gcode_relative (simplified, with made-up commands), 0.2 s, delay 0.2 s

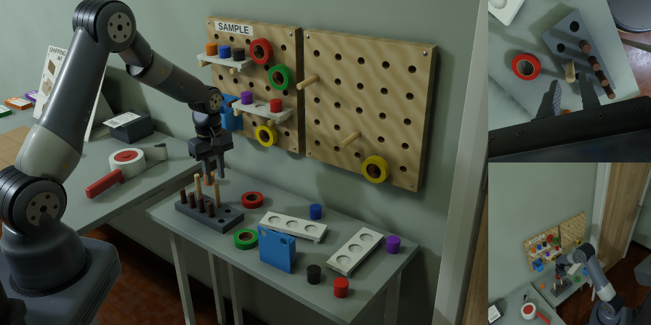R 483 -241 123, 0 -1 -100, -69 72 0, 29. Camera -618 -588 793, 85 20 -48, 19 -98 -8

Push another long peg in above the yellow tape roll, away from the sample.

G91 G1 X-0.1 Y0.7 Z-20.4
